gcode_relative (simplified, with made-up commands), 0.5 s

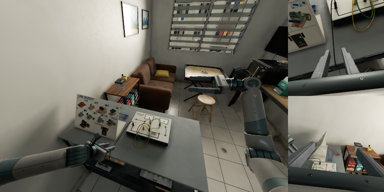R 646 -342 473, 46 88 -16, 89 -46 2, 128. L 512 173 109, 53 -30 -79, -52 -85 -3, 36. Base. Camera 142 -9 768, 81 -8 -59, -10 -99 0

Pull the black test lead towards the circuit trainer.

T1 G91 G1 X0.5 Y0.1 Z-0.3
T2 G91 G1 X3.1 Y2.4 Z-25.3 A-0.4 B1.9 C-4.0 S35.7
